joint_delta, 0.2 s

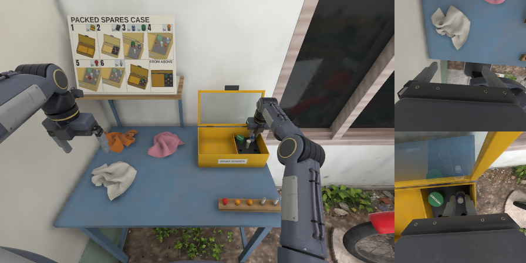R joints 8 67 7 29 -26 71 -3, 728 -306 83, 22 0 -98, 1 -100 0, 22. L joints -9 7 -15 83 -18 89 -6, 411 344 313, 0 0 -100, 1 -100 0, 110. Torso joints 475. Base. Head 0 41. Camera 57 0 696, 75 0 -66, 0 -100 0

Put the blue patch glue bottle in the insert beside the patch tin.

R500500500501500499500505 L500499500500500500500500 B500500500
